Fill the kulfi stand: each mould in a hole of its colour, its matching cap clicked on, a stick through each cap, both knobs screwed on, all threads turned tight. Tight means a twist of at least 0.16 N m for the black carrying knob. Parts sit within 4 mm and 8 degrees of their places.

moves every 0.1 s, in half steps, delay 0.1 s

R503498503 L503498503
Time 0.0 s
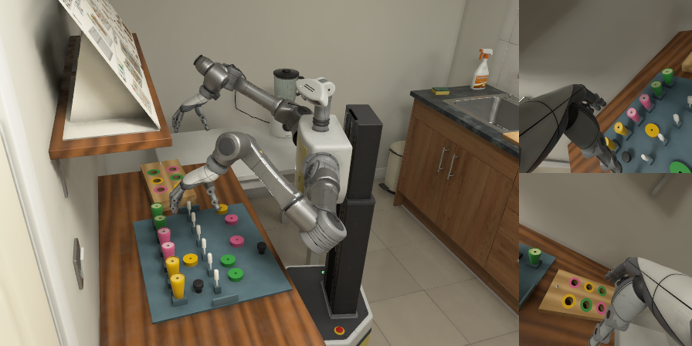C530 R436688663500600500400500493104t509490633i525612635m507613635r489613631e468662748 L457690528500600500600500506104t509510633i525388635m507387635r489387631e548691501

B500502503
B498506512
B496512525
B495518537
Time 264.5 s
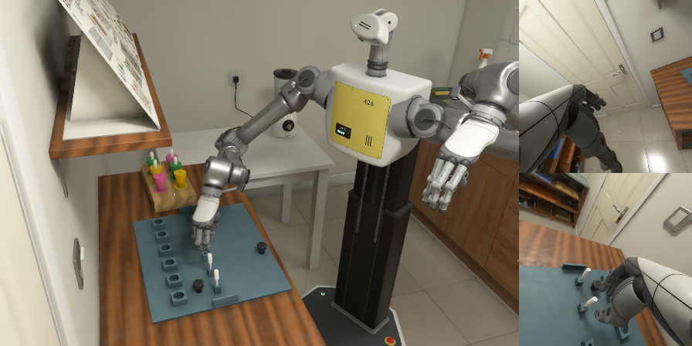C530 R464728531500600501467501406030t515527634i526574636m507574636r489543571e477695641 L596620442500600500573500568104t509510633i525388635m507387635r489387631e683621480

R502508500
hold
hold
hold
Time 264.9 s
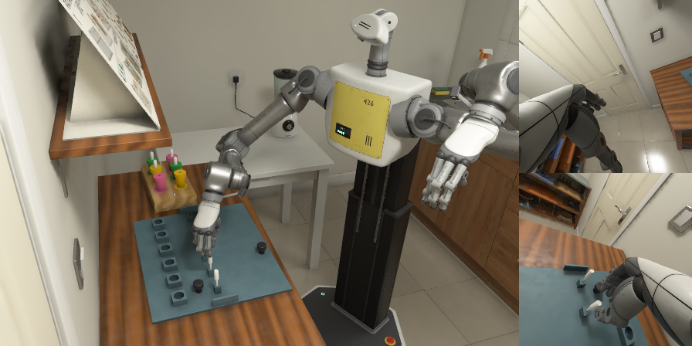C530 R465730529500600500467500405030t515527634i526574636m507574636r489543571e478696640 L596620442500600500573500568104t509510633i525388635m507387635r489387631e683621480

hold
hold
R497498505
hold
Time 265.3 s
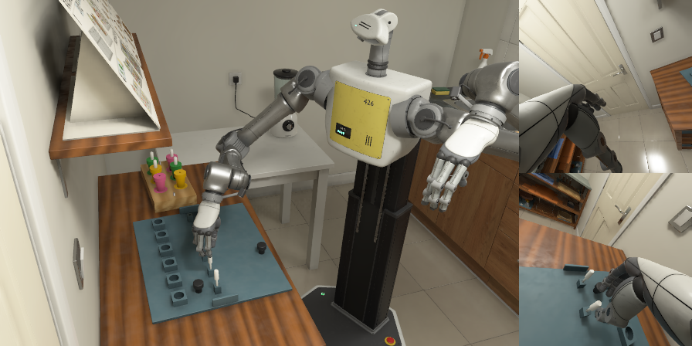C530 R465731529500600500467500405030t515527634i526574636m507574636r489543571e478696640 L596620442500600500573500568104t509510633i525388635m507387635r489387631e683621480

hold
hold
R501506504
R501514506
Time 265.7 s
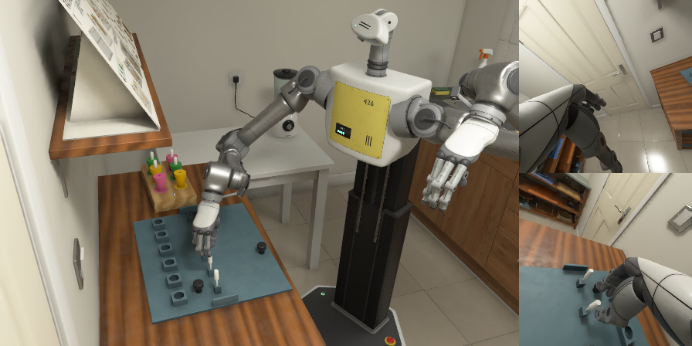C530 R465731529500600500467500405030t515527634i526574636m507574636r489543571e478696640 L596620442500600500573500568104t509510633i525388635m507387635r489387631e683621480

R501526506
R499534504498498502500t500502500i500497500m500498500
R500530502t501506500i500494500m500494500e506504501
R500520502500500500500t501509500i500491500m500491500e502500498
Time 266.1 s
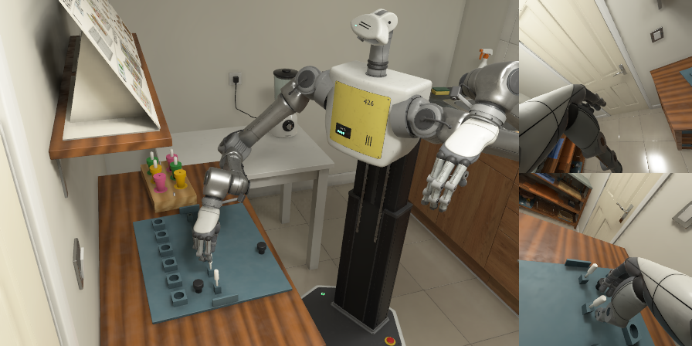C530 R464737530500600500468500405028t515528634i526572636m507573636r489543571e480698641 L596620442500600500573500568104t509510633i525388635m507387635r489387631e683621480

Rt502511500m500489500
R502502502t501504500i500493500m500494500
Rt501504500m500496500
Rt500504499i499496499m500497499
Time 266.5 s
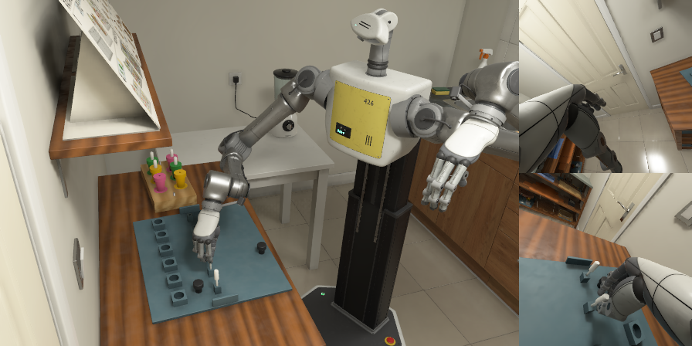C530 R464739530500600500468500405009t516538634i526563636m507562636r489543571e480698641 L596620442500600500573500568104t509510633i525388635m507387635r489387631e683621480

Rt501513496i498493497m500494497r500500497
Rt501512496
Rt501511497i499494498r500500497
R502496502t500509497r500500497
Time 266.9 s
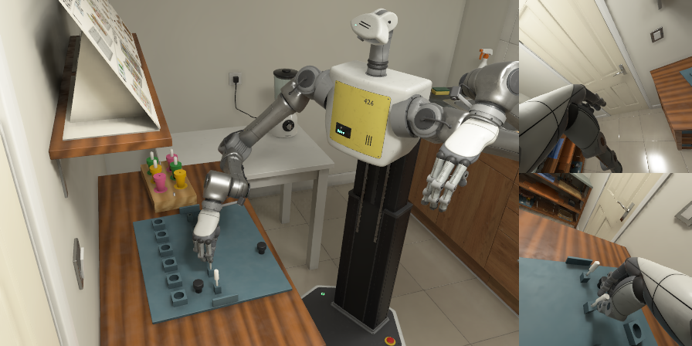C530 R464739530500600500468500405005t517540634i525562635m507560635r489543568e480699641 L596620442500600500573500568104t509510633i525388635m507387635r489387631e683621480

R502484502t500508498m500496499r500500497
R499470504t500507498m500497499r500500497
R499454506t500507498i499495499r500501497
R495442511500502500500t500506498i499496499r500501497
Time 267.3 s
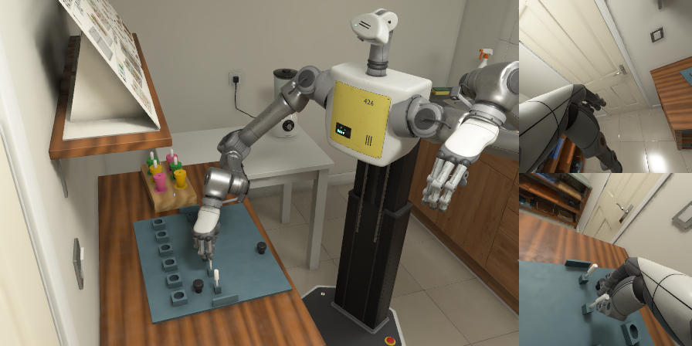C530 R465735530500600500468500405006t517539634i526562635m507560635r489544565e479698641 L596620442500600500573500568104t509510633i525388635m507387635r489387631e683621480

R482438535500508500500t500505498m500498499
R468444561500514500500t500505499i499497499r500501499
R457452583500518500500t500504499m500499500r500501501
R451458594500520500500t500506499
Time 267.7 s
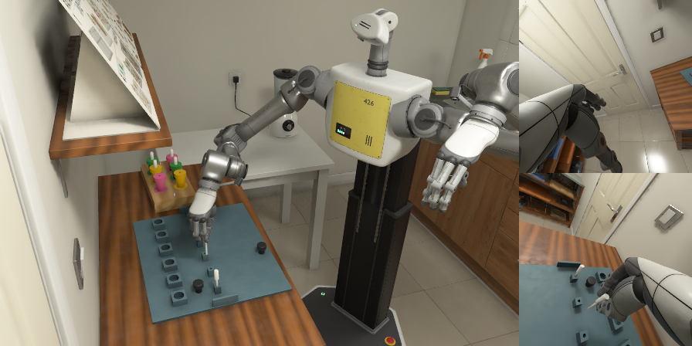C530 R460723539500600500461499408006t517538634i526562636m507560635r489545562e476693646 L596620442500600501573500568104t509510633i525388635m507387635r489387631e683621480

R448464599500522498500t500506498m500498499
R448468597500522498500t500505498
R448472597502522500500t500504499i500497499m500498499
R448474599502522500500t500504499m500499500r500499501
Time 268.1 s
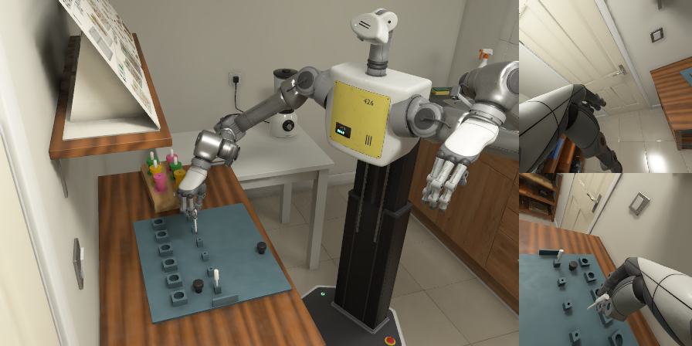C530 R449715559500600499447499415006t517539634i526562636m507560635r489546564e474689664 L596620442500600500573500568104t509510633i525388635m507387635r489387631e683621480

R447474601500522500500t500507498i499496499m499498499
R447476601500522500500t500507498i499497499
R447480601502524498500t500506498r500501499
R448480599502524498500t500505499
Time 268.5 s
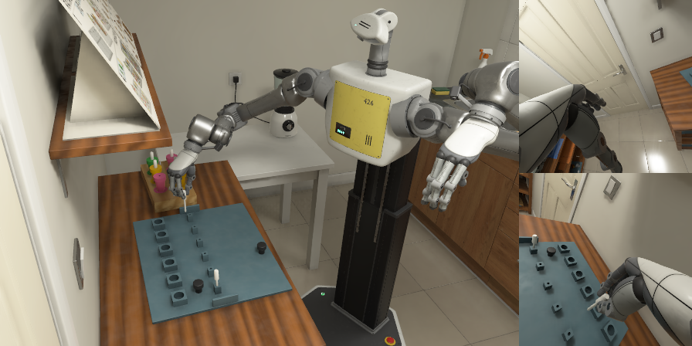C530 R437710581500600499433499425006t517539634i526562636m506560635r489545564e476683681 L596620442500600500573500568104t509510633i525388635m507387635r489387631e683621480

R448482599502522500500t500506498
R447484601502522500500t500506498i499496498
R449486601500524500500t500506498
R449486601500524500500t499506498r500500499
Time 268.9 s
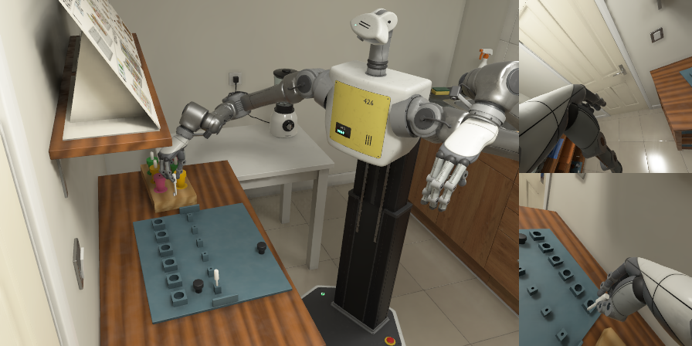C530 R426706602500600499422500438006t517539634i526562635m506560635r489546563e480676696 L596620442500600500573500568104t509510633i525388635m507387635r489387631e683621480

R449490601502522500500t500509497i499494498m500497498
R447492601502522502500t500511496m500496498r500501498
R447496601502524500500t500512496i499493498m500495498
R448500599502524500500t500513496i498492498r499501498
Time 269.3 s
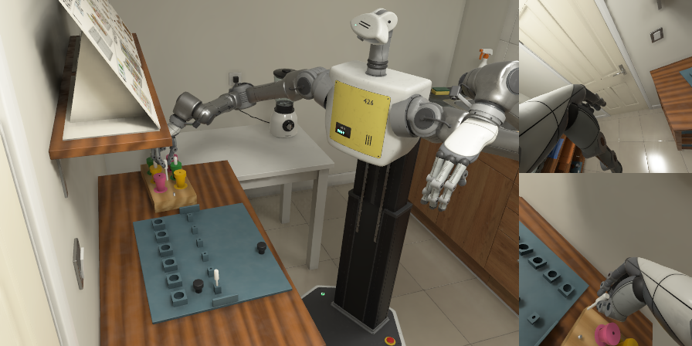C530 R414704624500600499412500452004t517540633i526562635m506559634r489546562e485670708 L596620442500600500573500568104t509510633i525388635m507387635r489387631e683621480

R451508592502522500500t500513496i498491497
R460516579502518502500t499512496
R474520554502512502500t499510497i498493498m500496499
R488522528t499508497i498494498m500497499
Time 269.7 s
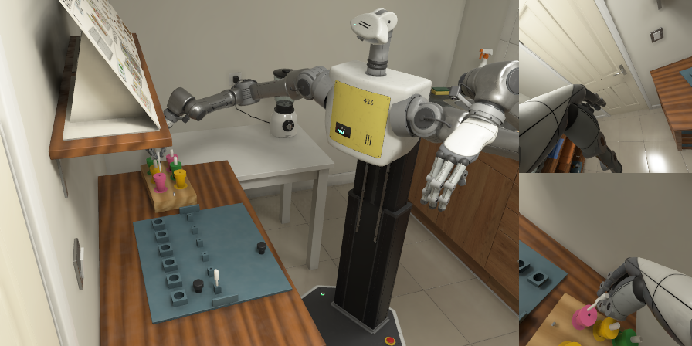C530 R405707642500600499406500466004t517541634i526562636m506559635r488547560e490668714 L596620442500600500573500568104t509510633i525388635m507387635r489387631e683621480

R498514510500502500500t499507498i499495498m500498499
R502504502t498505498i499496498m500499499
Rt498503499i499497499m501500500r501499501
Rt498503499i499496499r501499502
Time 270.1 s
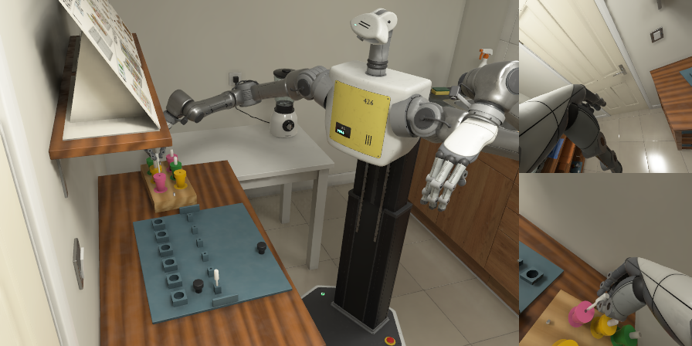C530 R403709644500600499406500467005t517540634i526562635m506559635r488547560e491669714 L596620442500600500573500568104t509510633i525388635m507387635r489387631e683621480

Rt498505499i499495499m500499500
Rt498506498
R504498501t498506498
R504498499t498505499i499497499
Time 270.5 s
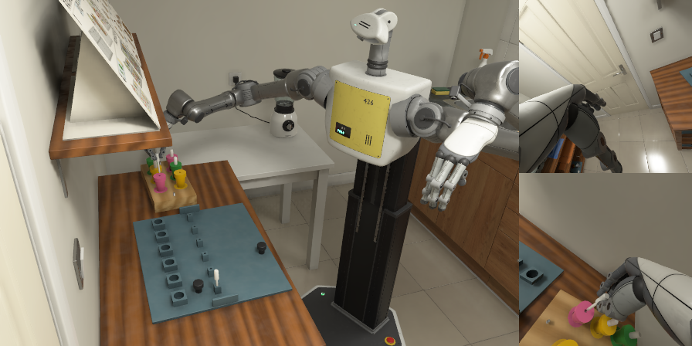C530 R403709644500600500406500467005t517540634i526562636m506560635r489546562e491669714 L596620442500600500573500568104t509510633i525388635m507387635r489387631e683621480

Rt498504499r500499501
Rt498503499m500500499r500499502
Rt498503499
Rt498503499
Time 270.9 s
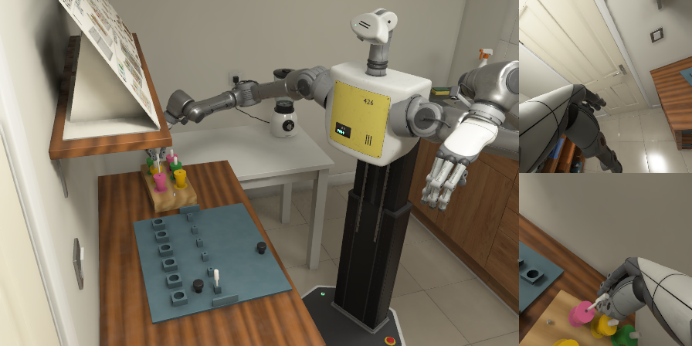C530 R404709644500600500406500467006t517539634i526562636m506560635r489545564e491669714 L596620442500600500573500568104t509510633i525388635m507387635r489387631e683621480

R503500503500500502500t498504499m500500501r500500501
R505504503499500504500t498505499i499496499
R505506503499500506500t498505498m500499500
R503506503498500508500t498504499
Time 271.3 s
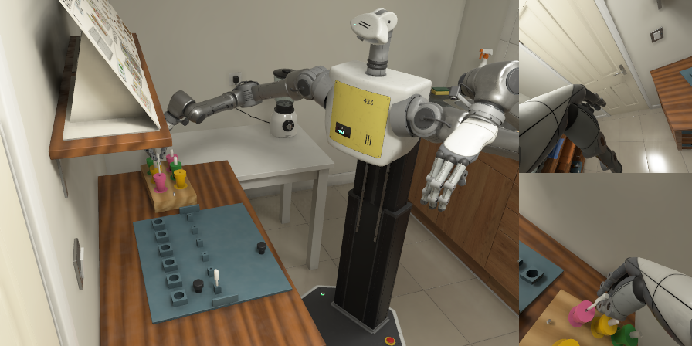C530 R404710644499600499406498467006t517539634i526563636m506560636r489545565e492670715 L596620442500600500573500568104t509510633i525388635m507387635r489387631e683621480

R503506503t498503499i499497499
R503506503t498503499
R502508500t498504499m501500500
R502510500t498503499
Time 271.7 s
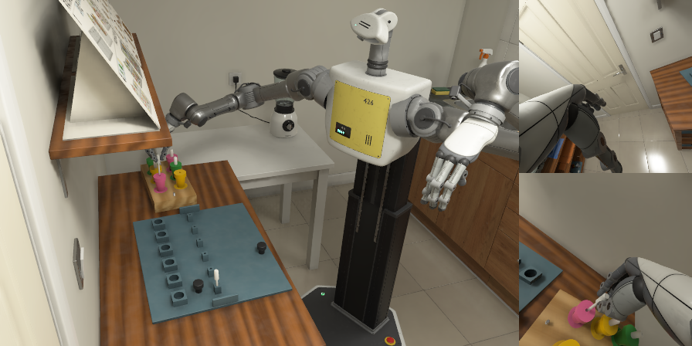C530 R404712645496600499406495467006t517539634i526562636m506560635r489545565e494672715 L596620442500600500573500568104t509510633i525388635m507387635r489387631e683621480

R502512500t498503499
R502516502t498503499r500500501
R502514502t498503499
R504508501t498503499
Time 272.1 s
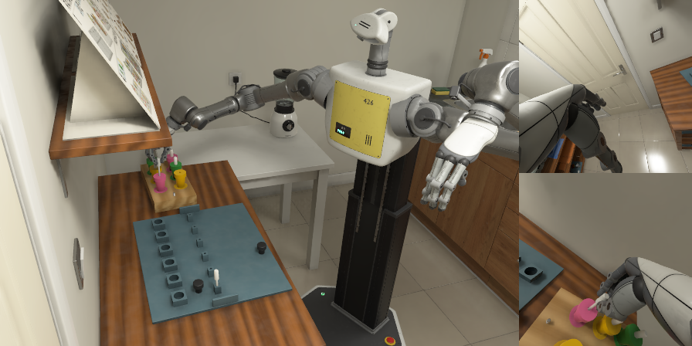C530 R404715645496600499406496467006t517539634i526562636m507560635r489545565e494674715 L596620442500600500573500568104t509510633i525388635m507387635r489387631e683621480

Rt498503499
Rt498503499
Rt498504499
R502502502t498504499
R502512502t498504499
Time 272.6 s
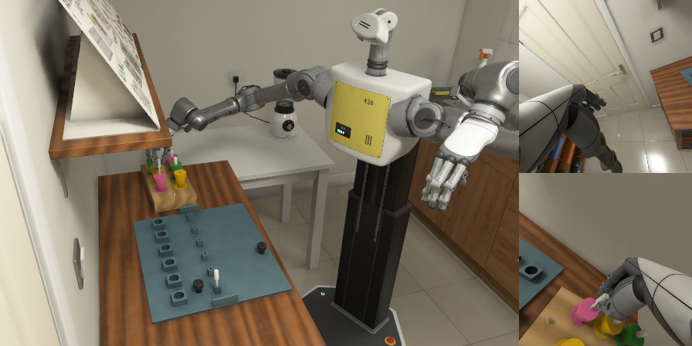C530 R404716644496600499406495467006t517539634i526562636m507560635r489545566e495675714 L596620442500600500573500568104t509510633i525388635m507387635r489387631e683621480

R502526502t498504499
R502540500t498503499
R502540500t499502499i500498499
R502532500t500500499i500499500
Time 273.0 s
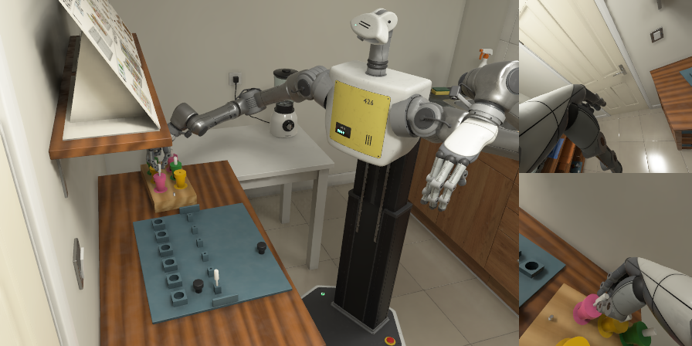C530 R404723645496600499406496467006t517539634i526563636m507560635r489545566e496678713 L596620442500600500573500568104t509510633i525388635m507387635r489387631e683621480

R502518500t500499500i500501500m500501500
hold
Rt500499500i500502500m500502500
Rt500499500m500502500
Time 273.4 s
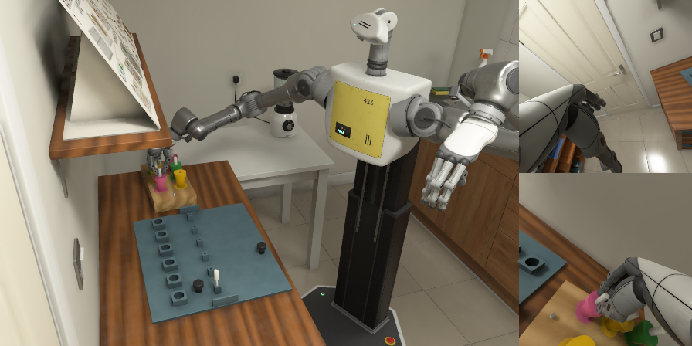C530 R404726645496600499406496467009t516537634i526564636m507561635r489545566e497680712 L596620442500600500573500568104t509510633i525388635m507387635r489387631e683621480

Rt499495500i499505500m500506500
Rt499492500i499507499m500510500r500499503
R502492502t499491500i499509499m500511500r500499504e495492503
R502480502i500506500r500499504e493486505
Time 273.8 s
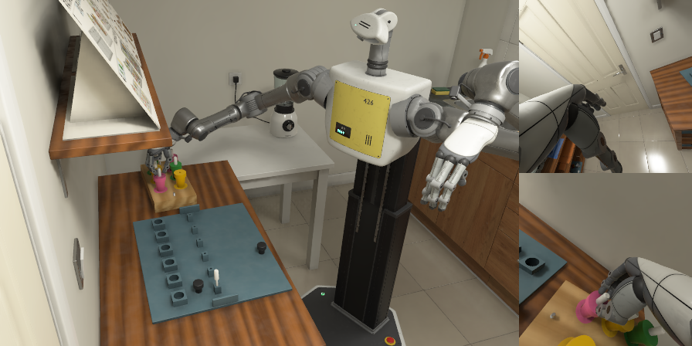C530 R404726645496600499406495467024t515530634i525571635m507571635r489544568e497680713 L596620442500600500573500568104t509510633i525388635m507387635r489387631e683621480

R502466498i500503500e491482504
R506456493r500500502e489478504
R516456475500494500500r500500501
R530462447500488500500
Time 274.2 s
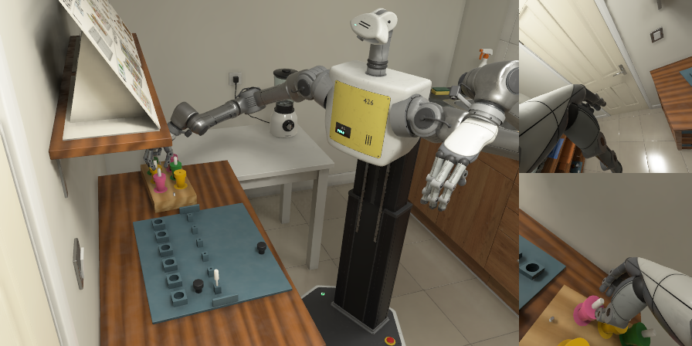C530 R406718642496600499406495466031t515527634i525574635m507574635r489544571e495676714 L596620442500600500573500568104t509510633i525388635m507387635r489387631e683621480

R539470423500484500500
R546480410500482498500
R549486406500480498500
R550490404500480498500
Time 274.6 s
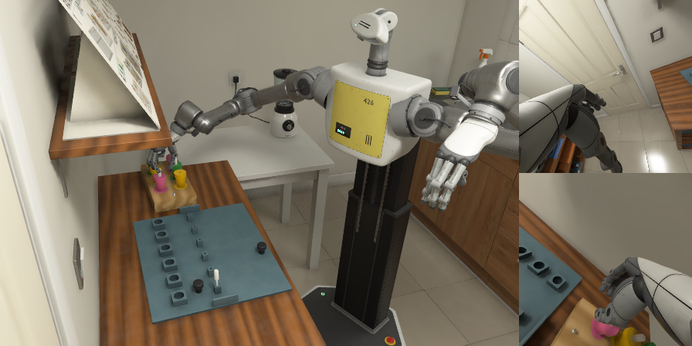C530 R413714626496600499411496456031t515527634i525574635m507574635r489544571e491676710 L596620442500600500573500568104t509510633i525388635m507387635r489387631e683621480

R550494404500480500500
R551496407500480500500
R552498405500480498500
R550500404500480498500
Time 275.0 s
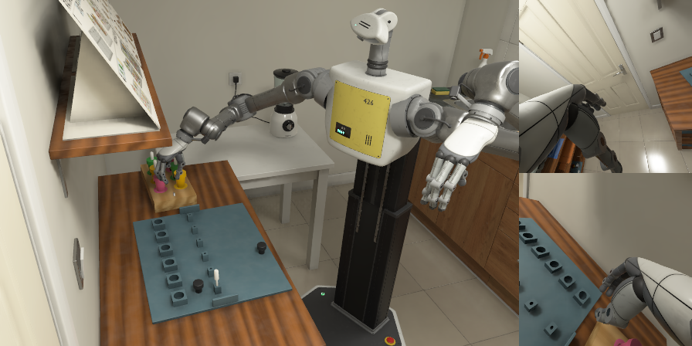C530 R424713605496600499418497443031t515527634i525574635m507574635r489544571e485680700 L596620442500600500573500568104t509510633i525388635m507387635r489387631e683621480

R550500404500478498500
R551502407498480498500
R551504407498480500500
R551504407500480500500
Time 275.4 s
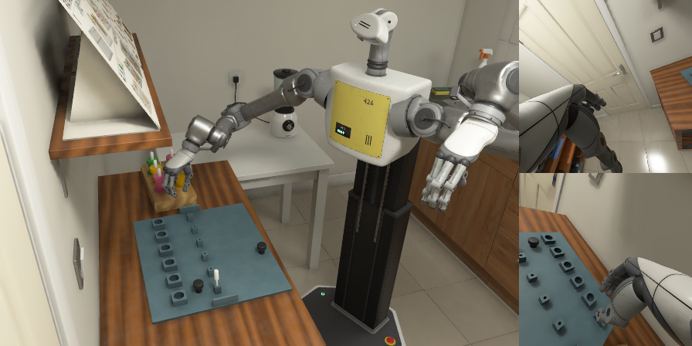C530 R435714584498600499428498431031t515527634i525574635m507574635r489544571e479685686 L596620442500600500573500568104t509510633i525388635m507387635r489387631e683621480

R549504406500480500500
R549508406498480498500
R550508404498480498500
R549510406500480500500
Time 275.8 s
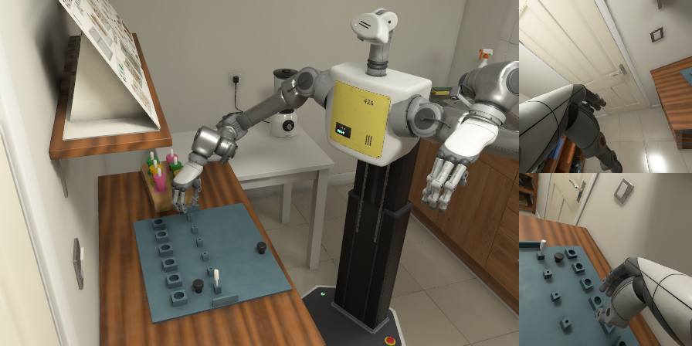C530 R445716563498600500439499421031t515527634i525574635m507574635r489544571e476690669 L596620442500600500573500568104t509510633i525388635m507387635r489387631e683621480

R551510407500480500500
R549512408498480498500
R549514408498480498500
R549516408498480500500
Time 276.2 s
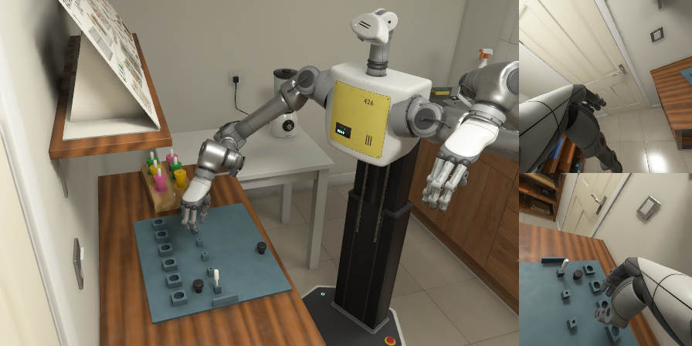C530 R456719542499600500451500413031t515527634i525574635m507574635r489544571e475692651 L596620442500600500573500568104t509510633i525388635m507387635r489387631e683621480

R548518410498480500500
R548522412498482500500e509500420
R545528416498482500500
R539532427498484500500
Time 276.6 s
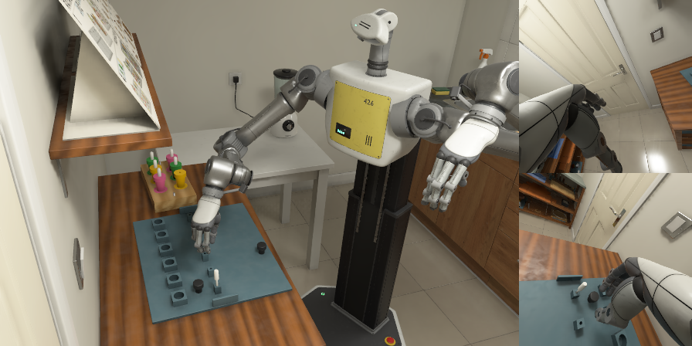C530 R466723521500600501465500406031t515527634i525574635m507574635r489544571e477693633 L596620442500600500573500568104t509510633i525388635m507387635r489387631e683621480

R528532445498488500500
R517526471498494500500
R506518491
R502508502
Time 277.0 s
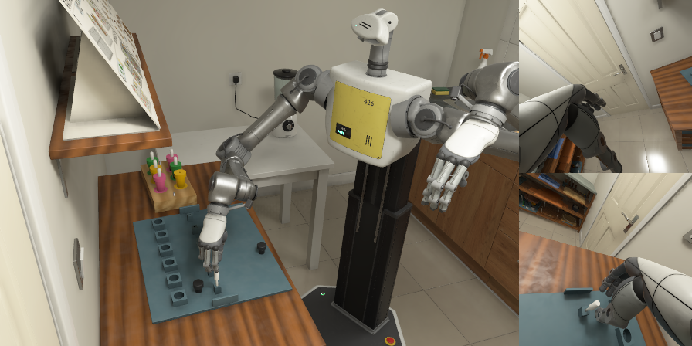C530 R472730510500600501472501404031t515527634i525574635m507574635r489544571e480694622 L596620442500600500573500568104t509510633i525388635m507387635r489387631e683621480

hold
hold
hold
hold
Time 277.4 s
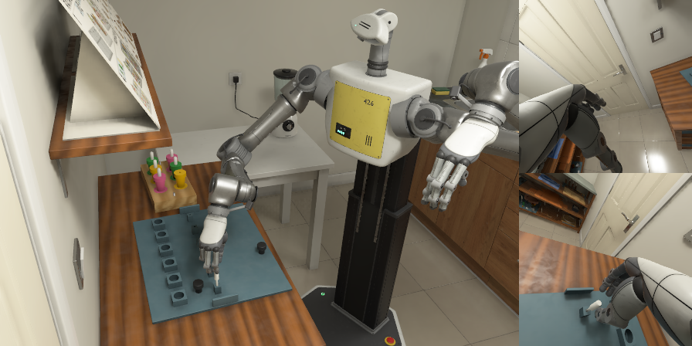C530 R472730510500600500472500404031t515527634i525574635m507574635r489544571e481695622 L596620442500600500573500568104t509510633i525388635m507387635r489387631e683621480

hold
R497498503
hold
hold
R499498504
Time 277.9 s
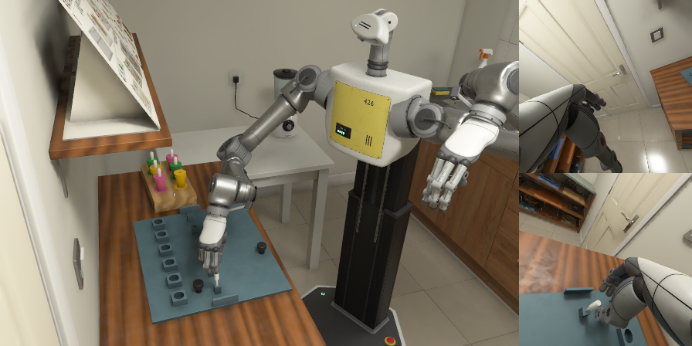C530 R471731510500600500472500404031t515527634i525574635m507574635r489544571e480695622 L596620442500600500573500568104t509510633i525388635m507387635r489387631e683621480

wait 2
R501506504
R501514506
R501526506
R501534504t500501500i500499500m500499500
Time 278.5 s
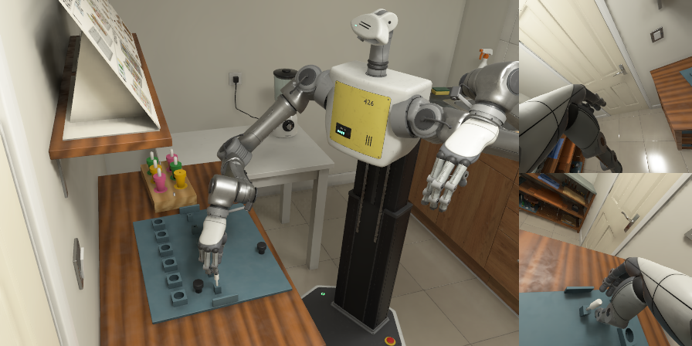C530 R471732511500600500472500404031t515527634i525574635m507574635r489544571e481695622 L596620442500600500573500568104t509510633i525388635m507387635r489387631e683621480

R502528502t501505500i500495500m500495500
R499520504t501508500i500492500m500492500
Rt502510500i500489500m500489500
R501502504t500503499i500498499m499498499
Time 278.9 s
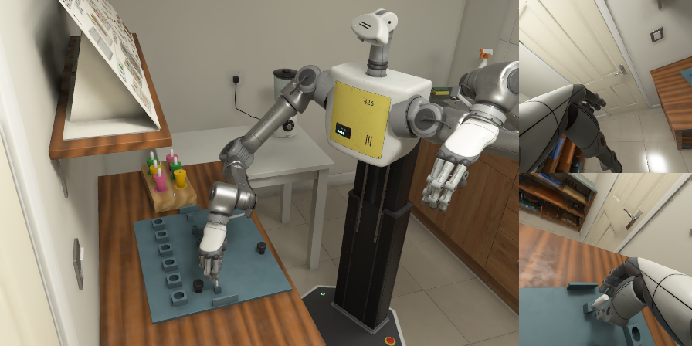C530 R471739511500600500472500404019t516533634i525568635m507568635r489544571e483698623 L596620442500600500573500568104t509510633i525388635m507387635r489387631e683621480

Rt501516495i499492497m499493497r500500498
Rt500500501i500498500m500498500r500500501
Rt500499501i500499501r500500501
Rt500505498i499499499m500498499r499500500
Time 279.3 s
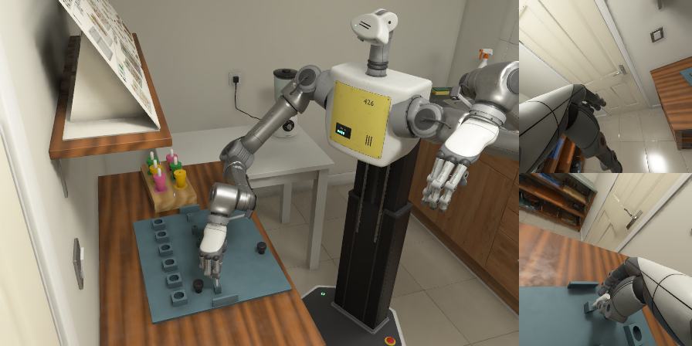C530 R471739511500600500472500404007t517540633i525563634m507563634r489544570e483698623 L596620442500600500573500568104t509510633i525388635m507387635r489387631e683621480

Rt502522490i498491496m499491495r500500497
R500496502t503526488i498489495m499489494
R500486502t502525489i498487495m499488494r500500497
R499472504t502525488i498486494m499488493r500500497
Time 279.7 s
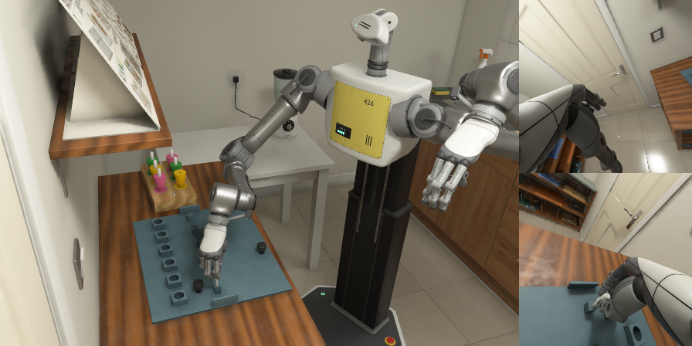C530 R471739511500600500472500404004t517542632i525563634m506562634r489544569e483698623 L596620442500600500573500568104t509510633i525388635m507387635r489387631e683621480

R499454506t502528487i497483493m499485493r500500497
R498442510t502527487i497482493m500488494r500500497
R491442533500504500500t502526487i496480492m501492497r500501497
R481448559500510500500t500520491m501502502r500501497
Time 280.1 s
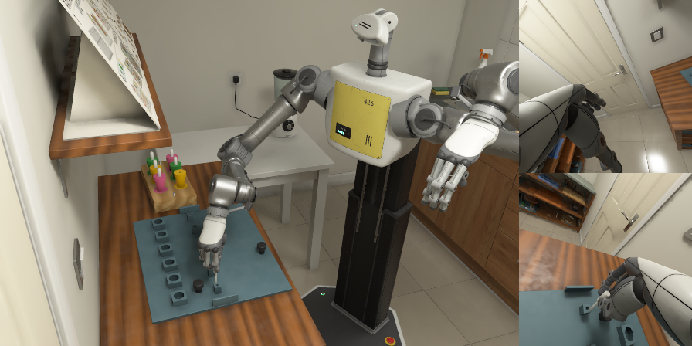C530 R471729512500600500471500404000t518546631i526565635m505551629r489544565e479694625 L596620442500600500573500568104t509510633i525388635m507387635r489387631e683621480

R472456582500516500500t499513495i497483494m501505504r500501497
R466462597500518498500t499514495i498484495r500501497
R465466603502518498500t499514494
R465470603502518498500t498512495i496485495r500501499e484486582
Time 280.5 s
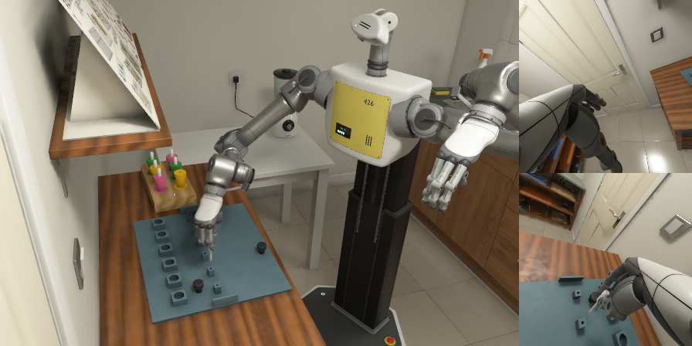C530 R466720527500600499462499408000t518546632i527565636m506553631r489545561e477694637 L596620442500600500573500568104t509510633i525388635m507387635r489387631e683621480

R465472603502518500500t498508497i496487495m501504503r500501499
R465476605502520500500t497505498m501506503
R464478607502520498500t497504499i496488496m501507504
R464478607500518498500t497503499m501508504
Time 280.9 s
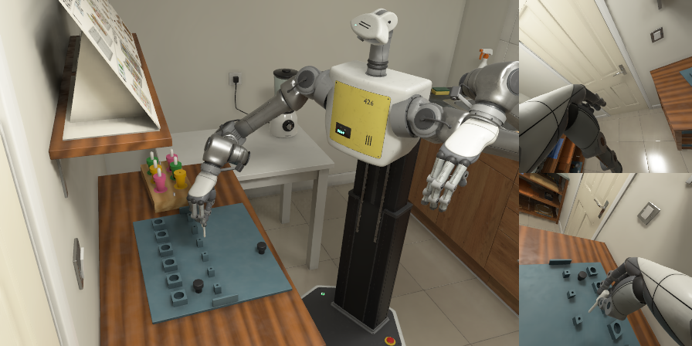C530 R458714549499600499449499414000t518545632i527566636m506554632r489546560e475692656 L596620442500600501573500568104t509510633i525388635m507387635r489387631e683621480

R462480606500520498500t497503499i497489496
R462482606502520500500t497502499i497489496
R464484607502520500500t496502499
R464486607502520498500t496501499
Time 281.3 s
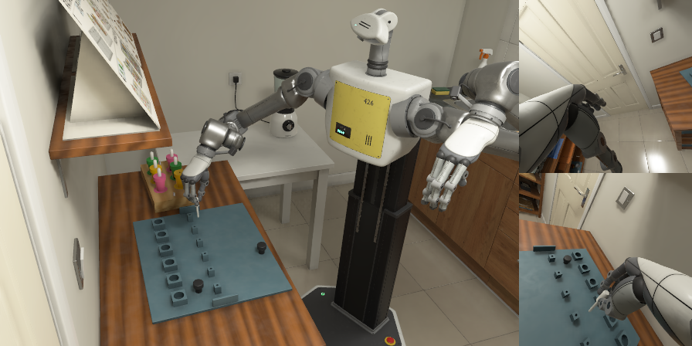C530 R451710572500600499438499422000t518545632i527566636m506554632r489546560e476687676 L596620442500600500573500568104t509510633i525388635m507387635r489387631e683621480

R464486607502520498500t496502499
R464486607500518500500t496503499
R462486606500520500500t497505498i497488496
R464488607502520500500t497506498i497487496
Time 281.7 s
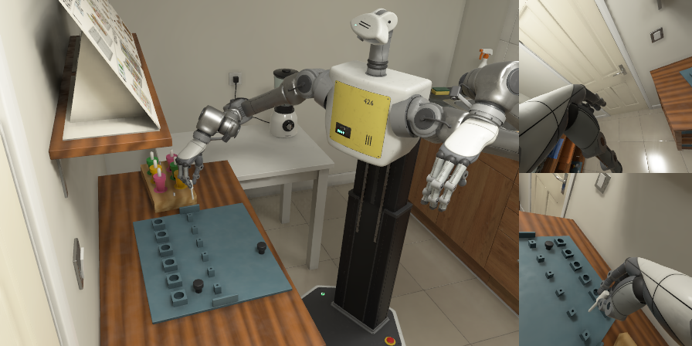C530 R443707594500600499427499431000t518544632i527566636m506554632r489546560e482681695 L596620442500600500573500568104t509510633i525388635m507387635r489387631e683621480

R465490605502520500500t497505498
R465492605502520500500t496505498
R465494605502520500500t496504499i496488496
R464496607502520500500t496503499
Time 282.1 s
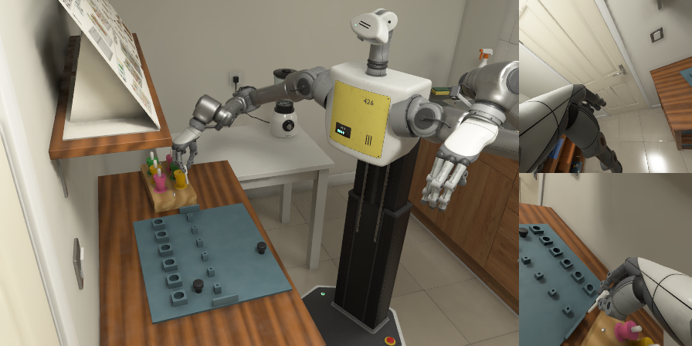C530 R435704617500600499418500443000t518545632i527565636m506555632r489546560e491674711 L596620442500600500573500568104t509510633i525388635m507387635r489387631e683621480

R464500607502520500500t496503499i497489496
R467504603500520500500t496503499
R468510597502518500500t496502499i497490496
R471518584502516500500t496502499
